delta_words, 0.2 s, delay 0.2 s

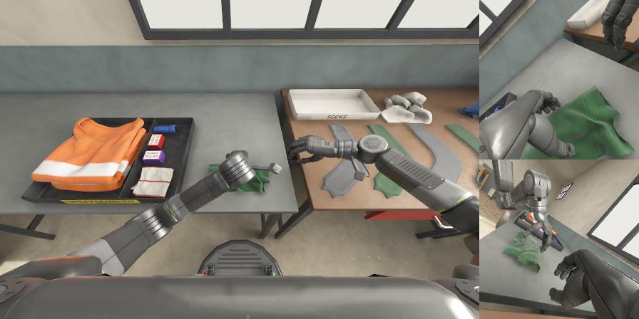R 210 491 352, -50 85 16, -80 -53 27, 24, tips 15 27 125, 21 66 125, 4 67 125, -13 66 122, -27 69 109. L 9 527 317, 0 100 4, 0 4 -100, 77, tips 15 -1 125, 21 -92 125, 4 -93 126, -13 -93 122, -28 -93 108. Base. Head 0 52. Camera 562, 0 82 58, 100 0 0

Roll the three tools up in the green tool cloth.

R right 0 close 1t500499500i500501500m500500500r500500500l500500500 L down 7 away 1 tipaway 0 open 1t500500500i500500500m500500500r500500500l500499500 B500500500
